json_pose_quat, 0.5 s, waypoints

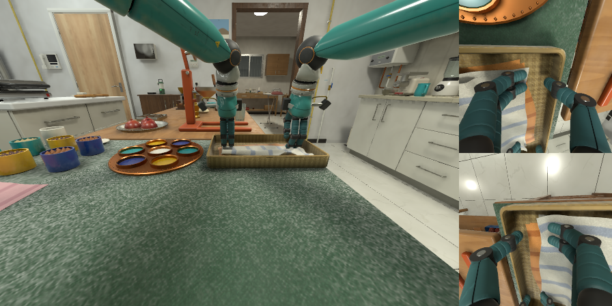R 674 -196 31, 26 -1 -96, -96 0 -26, 39, tips 0 -29 146, 12 27 147, -12 27 147. L 685 5 28, 26 -1 -97, 97 0 26, 26, tips 0 22 145, 12 -21 146, -12 -21 147. Base. Head 0 22. Camera 190 0 179, 93 0 -38, 0 -100 0
{"right": {"position": [0.674, -0.196, 0.031], "rotation": [0.091, -0.702, 0.699, -0.097], "gripper": 0.039, "thumb": [0.000, -0.029, 0.146], "index": [0.012, 0.027, 0.147], "middle": [-0.012, 0.027, 0.147]}, "left": {"position": [0.685, 0.005, 0.028], "rotation": [0.096, 0.703, 0.700, 0.088], "gripper": 0.026, "thumb": [0.000, 0.022, 0.145], "index": [0.012, -0.021, 0.146], "middle": [-0.012, -0.021, 0.147]}, "base": [0.000, 0.000, 0.000], "head": [-0.002, 0.385]}

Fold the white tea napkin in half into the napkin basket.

{"right": {"position": [0.668, -0.193, 0.072], "rotation": [0.088, -0.703, 0.699, -0.095], "gripper": 0.046, "thumb": [0.000, -0.032, 0.145], "index": [0.012, 0.032, 0.147], "middle": [-0.012, 0.032, 0.147]}, "left": {"position": [0.678, 0.006, 0.067], "rotation": [0.095, 0.703, 0.700, 0.088], "gripper": 0.051, "thumb": [0.000, 0.035, 0.145], "index": [0.012, -0.032, 0.146], "middle": [-0.012, -0.032, 0.146]}, "head": [0.000, 0.383]}
